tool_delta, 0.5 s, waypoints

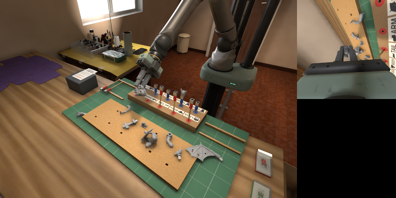R -36 343 533, -44 53 -72, 63 76 17, 16. Base. Camera 491, 0 61 79, 100 0 0

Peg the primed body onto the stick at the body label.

R433511457523458454494 B500500500
